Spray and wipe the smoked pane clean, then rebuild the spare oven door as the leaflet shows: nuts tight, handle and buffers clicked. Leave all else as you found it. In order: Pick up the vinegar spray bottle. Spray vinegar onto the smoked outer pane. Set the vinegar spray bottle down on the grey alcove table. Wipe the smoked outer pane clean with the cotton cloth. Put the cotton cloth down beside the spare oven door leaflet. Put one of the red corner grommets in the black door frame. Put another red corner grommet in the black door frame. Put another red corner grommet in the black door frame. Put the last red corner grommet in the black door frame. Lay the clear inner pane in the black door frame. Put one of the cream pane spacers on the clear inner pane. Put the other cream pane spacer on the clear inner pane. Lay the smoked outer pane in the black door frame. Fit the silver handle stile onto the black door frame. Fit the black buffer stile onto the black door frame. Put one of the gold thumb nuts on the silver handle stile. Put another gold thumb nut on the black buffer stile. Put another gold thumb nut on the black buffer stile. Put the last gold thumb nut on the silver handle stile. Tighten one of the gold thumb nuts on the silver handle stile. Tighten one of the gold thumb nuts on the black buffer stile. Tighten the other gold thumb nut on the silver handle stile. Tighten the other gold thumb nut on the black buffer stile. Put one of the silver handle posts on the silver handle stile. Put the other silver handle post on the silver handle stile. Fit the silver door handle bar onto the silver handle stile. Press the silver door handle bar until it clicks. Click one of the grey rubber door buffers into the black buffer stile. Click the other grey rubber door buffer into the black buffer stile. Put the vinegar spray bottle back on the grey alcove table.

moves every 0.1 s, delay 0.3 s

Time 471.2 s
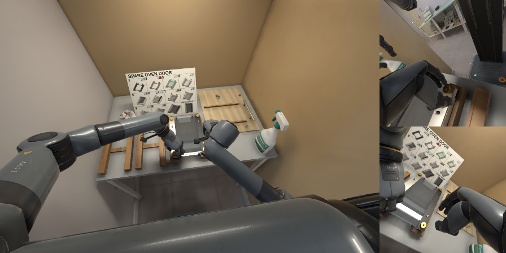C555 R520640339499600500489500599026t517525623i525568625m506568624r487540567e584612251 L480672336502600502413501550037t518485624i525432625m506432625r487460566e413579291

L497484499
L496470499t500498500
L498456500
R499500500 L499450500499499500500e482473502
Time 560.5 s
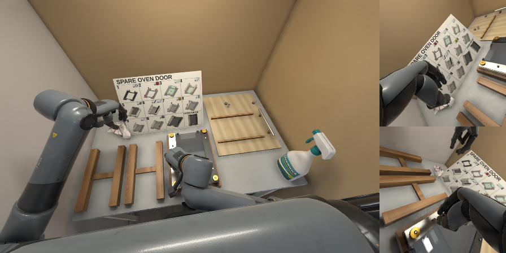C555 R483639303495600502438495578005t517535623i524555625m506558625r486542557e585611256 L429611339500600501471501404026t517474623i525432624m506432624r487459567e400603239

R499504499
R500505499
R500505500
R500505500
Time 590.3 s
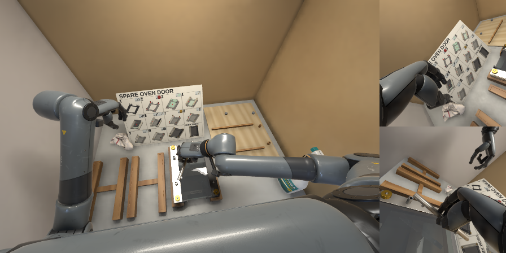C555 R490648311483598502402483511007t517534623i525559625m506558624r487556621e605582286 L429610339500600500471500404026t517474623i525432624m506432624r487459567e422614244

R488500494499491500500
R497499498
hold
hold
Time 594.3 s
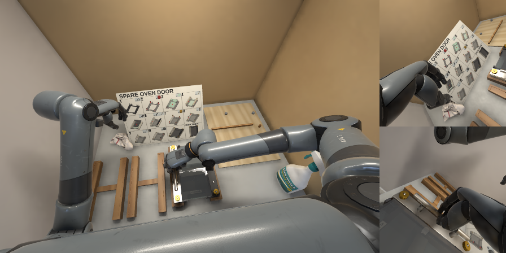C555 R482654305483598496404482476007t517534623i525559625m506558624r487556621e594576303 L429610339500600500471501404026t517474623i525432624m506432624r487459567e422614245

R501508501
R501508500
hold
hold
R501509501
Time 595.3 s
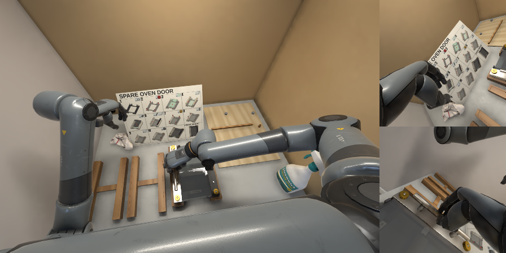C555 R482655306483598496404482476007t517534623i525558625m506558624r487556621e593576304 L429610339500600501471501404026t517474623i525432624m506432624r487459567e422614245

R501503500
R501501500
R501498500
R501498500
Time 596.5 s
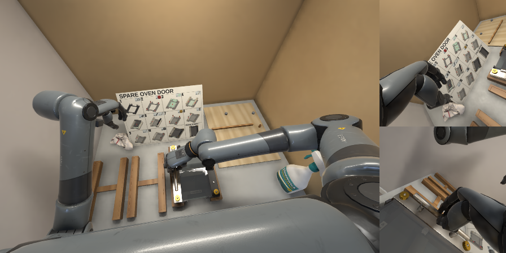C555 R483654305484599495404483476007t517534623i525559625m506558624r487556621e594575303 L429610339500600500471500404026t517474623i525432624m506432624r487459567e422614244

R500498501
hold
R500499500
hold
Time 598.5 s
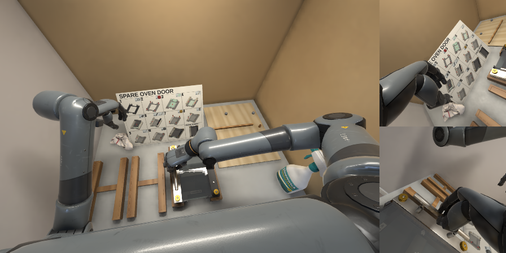C555 R483651305484599496404483476007t517534623i525559625m506558624r487556622e595574303 L429610339500600500471500404026t517474623i525432624m506432624r487459567e422614244

R500505500
R500505500
R500505500
R501505500
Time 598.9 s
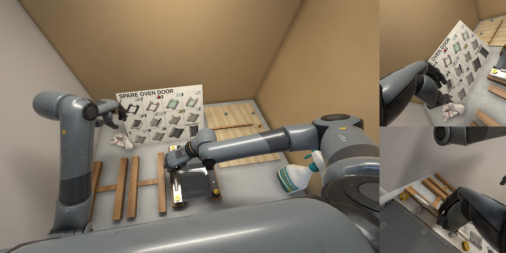C555 R483654305484599496404483476007t517534623i525559625m506558624r487556622e594575303 L429610339500600500471500404026t517474623i525432624m506432624r487459567e422614244

R501504500
hold
hold
R501506500
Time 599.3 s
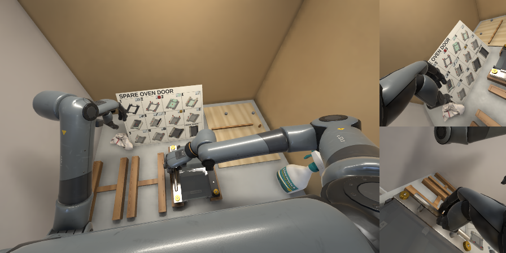C555 R482655305483598496404483476007t517534623i525559625m506558624r487556621e594576303 L429610339500600500471501404026t517474623i525432624m506432624r487459567e422614245

R502507500
R502507500
hold
hold
hold
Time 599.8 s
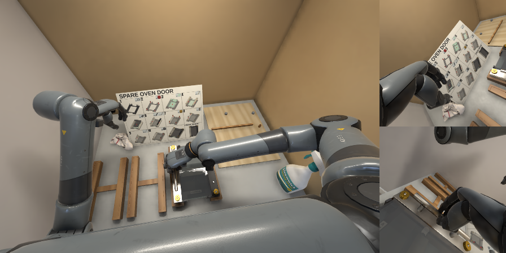C555 R482655305483598496404482476007t517534623i525559625m506558624r487556621e594576303 L429610339500600501471501404026t517474623i525432624m506432624r487459567e422614245

hold
R502509500
R502510500
R502510500
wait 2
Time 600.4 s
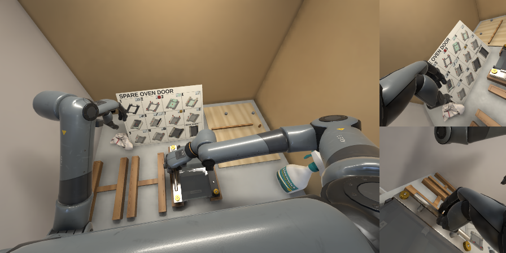C555 R482655305483598496405482476007t517535623i525559625m506558624r487556621e594576303 L429610339500600501471501404026t517474623i525432624m506432624r487459567e422614245

R502512500
R503514500
hold
Rt503523491i499485494r500494498
Ri499488495m500497498r500498499
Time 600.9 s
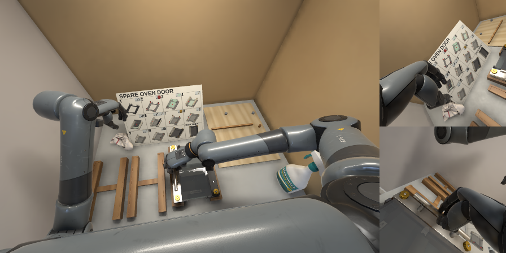C555 R482655305482598496405482476007t517535623i525559625m506558624r487556621e594577303 L429610339500600501471501404026t517474623i525432624m506432624r487459567e422614245

hold
Rt503516493i499486495m500496499r500499500
Ri499486494
Rm500495499
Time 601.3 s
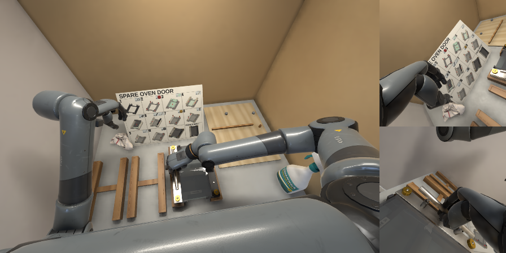C555 R483658305484599495404483476000t516546620i524554623m506553622r487551619e594577302 L429610339500600500471500404026t517474623i525432624m506432624r487459567e422614244

Rt504517492i499485494m500495498
Rr500499500
R500501500
R500503500t504518491i499485493
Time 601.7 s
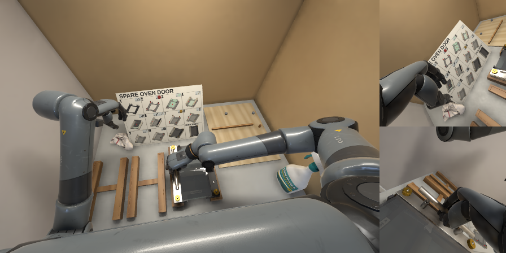C555 R483658305484599495404483476000t516546620i524553624m506553623r487550620e594577302 L429610339500600500471500404026t517474623i525432624m506432624r487459567e422614244

Rm500495497r500499500
Rm500495498
Rr500499500
hold
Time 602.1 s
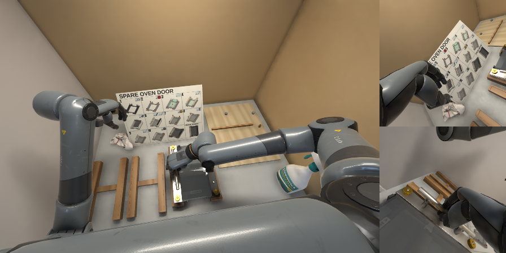C555 R483659305484599496404483477000t516546620i524553624m506552623r487550620e593578303 L429610339500600500471500404026t517474623i525432624m506432624r487459567e422614244

Ri499485493r500499500
hold
Rr500499500
R500498500r500499499
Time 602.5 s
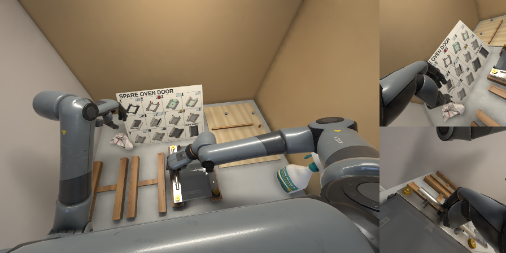C555 R483659305484599496404483477000t516546620i524553624m506552623r487549620e593578303 L429610339500600500471500404026t517474623i525432624m506432624r487459567e422614244

R500495500r500498499
R500493500
R500494500r500500501
R500496500
Rr500499500
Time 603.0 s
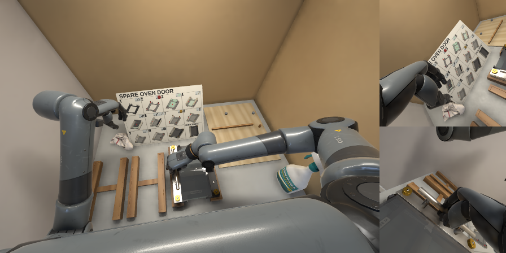C555 R483658305484599496404483476000t516546620i524553624m506552623r487548619e594577303 L429610339500600500471500404026t517474623i525432624m506432624r487459567e422614244

Rr500497499
hold
Rr500498499
Ri499484493
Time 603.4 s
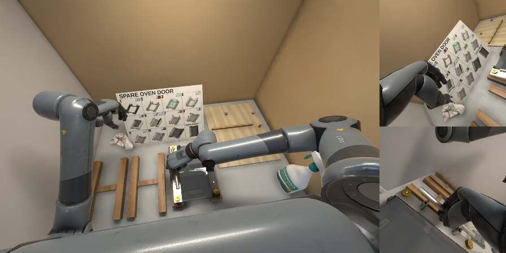C555 R483656305484599496404483476000t516546620i524553624m506552623r487548620e594576303 L429610339500600500471500404026t517474623i525432624m506432624r487459567e422614244

Rr500499500
R499500499502501501500
R499501498504501501500
R499502498504501500500
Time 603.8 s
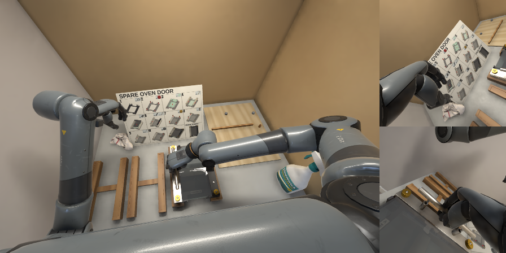C555 R483656305484599496404483476000t516546620i524553624m506552623r487547620e594576303 L429610339500600500471500404026t517474623i525432624m506432624r487459567e422614244

R499502499503501500500r500499500
R500503500
R500504500
R500504499r500500499
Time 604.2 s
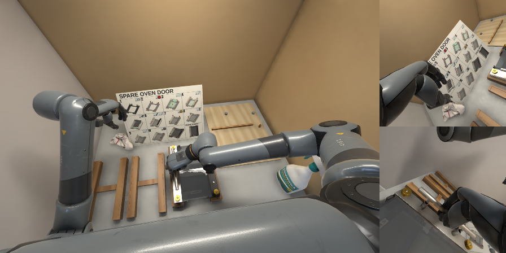C555 R482657305483599500404483477000t516546620i524553624m506552623r487547620e595580300 L429610339500600500471500404026t517474623i525432624m506432624r487459567e422614244

R500504499
R500504500
R500503500t504518492r500499499
R500502500
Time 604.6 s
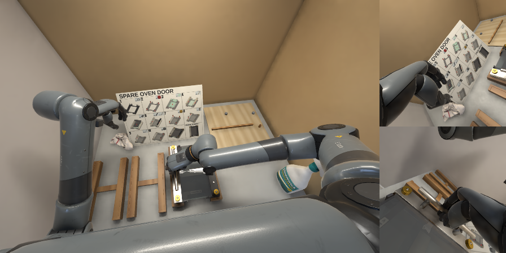C555 R483659304483599501404483477000t516546620i524553624m506552623r487547620e595581299 L429610339500600500471500404026t517474623i525432624m506432624r487459567e422614244

Rm500495497
Rt504519491i499483492
Rr500501501
Rt503515493i499486494m500496498
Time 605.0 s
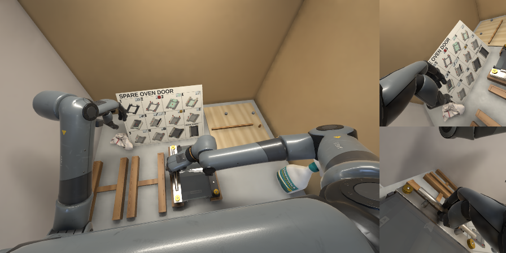C555 R482660305483598501404483477000t516546621i524553624m506552623r487547619e595581299 L429610339500600500471500404026t517474623i525432624m506432624r487459567e422614244

Rt501506498i500495498m500498499r500500499
Rt500499500i500501500m500501500r500500499
Rt500499500i500501500m500501500r500501499
Rt500498500i500501500m500502500r500502500
Rt500498500i500502500m500502500r500503500
Rt500491501i501507499m500508500r499512501
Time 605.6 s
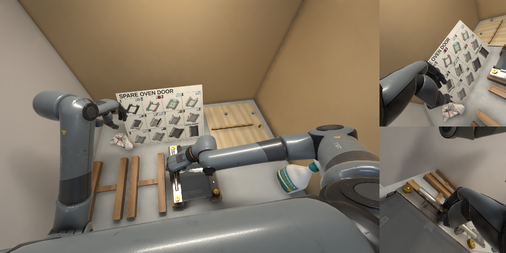C555 R483660305483598501404483477000t516544621i524555625m506553623r487548619e595581299 L429610339500600500471500404026t517474623i525432624m506432624r487459567e422614244

Rt500484502i501512500m500509500r499517502
Rt500483502i501514500m500515501r499514501
Rt501484502r499511501
Rt501485501r499507500
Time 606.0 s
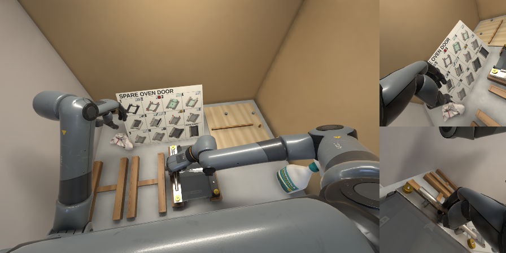C555 R483660305483598501404483477002t516539621i525559624m506558623r487555620e595581299 L429610339500600500471500404026t517474623i525432624m506432624r487459567e422614244

Rt501489501
Rt500498500r500503500
Rt500502500
Rt500503500
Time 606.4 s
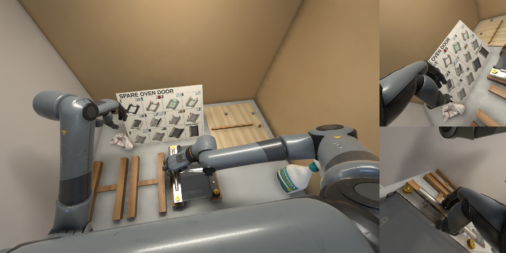C555 R483660305483599501404484477033t517521623i526571624m506570624r485569621e595581299 L429610339500600500471500404026t517474623i525432624m506432624r487459567e422614244

hold
hold
hold
hold
R500495500499502500500
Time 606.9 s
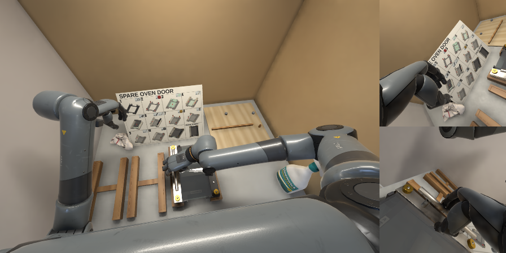C555 R483660305483598501404483477032t517522623i526571624m506571624r485571621e595581299 L429610339500600500471500404026t517474623i525432624m506432624r487459567e422614244

R500489500497504500500
R500487501496504500500
R499487501497504500500
R500492501498503500500
hold
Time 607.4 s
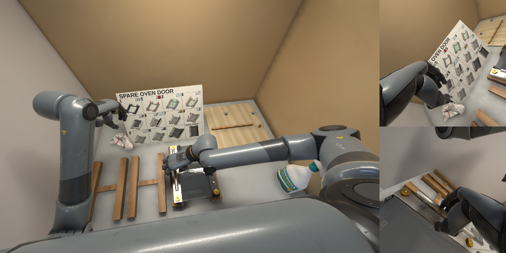C555 R483656305483598498403483482032t517522623i526571624m506571624r485571621e596580299 L429610339500600500471500404026t517474623i525432624m506432624r487459567e422614244

hold
hold
R500495501500499500500
R500490502500497500500
R500488503500497500500
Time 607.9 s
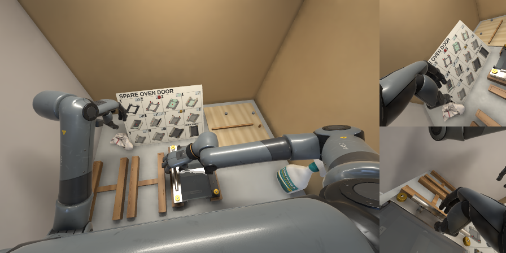C555 R483654305483598497403482485032t517522623i526571624m506571624r485571621e597580298 L429610339500600500471500404026t517474623i525432624m506432624r487459567e422614244

R500489503499497500500
R501493501
R501498500500499500500
hold
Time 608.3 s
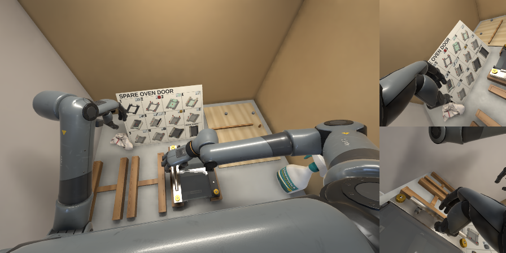C555 R483650306483598496403482482032t517522623i526571624m506571624r485571621e596575301 L429610339500600500471500404026t517474623i525432624m506432624r487459567e422614244

hold
Rt499504500i500496500m500495500r500496500
hold
Rt500504500i500496500m500495500r500496500
Rt500504500i500496500m500495500r500496500
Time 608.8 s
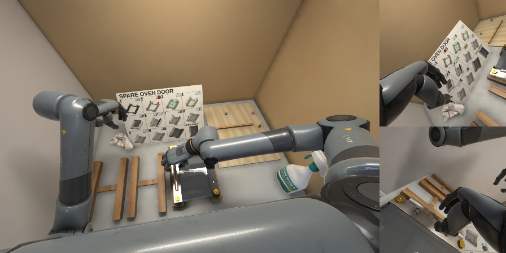C555 R483649306483598496404482480032t517522623i526571624m506571624r485571621e596574302 L429610339500600500471500404026t517474623i525432624m506432624r487459567e422614244

Ri500496500m500495500r500496500
Rt500503500i500496500m500495500r500496500
Rt500503500i500496500m500495500r500496500
Rt500504500i500496500m500495500r500496500
